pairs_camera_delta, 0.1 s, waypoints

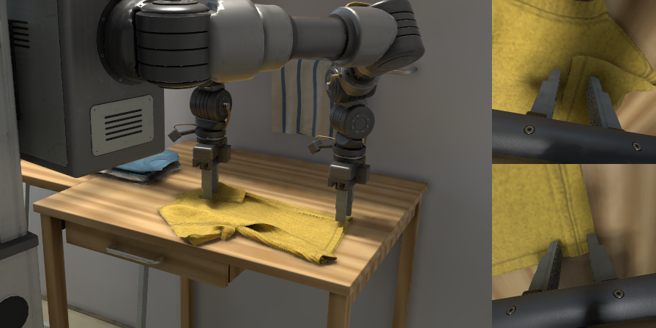R 211 106 1323, -3 95 31, 45 -26 85, 31. L -84 63 1429, -3 95 31, 28 -29 92, 33. Base. Camera 524, 3 -95 -31

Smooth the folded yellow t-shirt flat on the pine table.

R: position x=-1 y=+9 z=+3 rotation rx=+0.1 ry=+0.0 rz=+0.0 grip=-4 | L: position x=-1 y=+8 z=+3 rotation rx=+0.0 ry=+0.3 rz=+0.1 grip=-5 | base forward=+0 left=+0 turn_left=+0.0
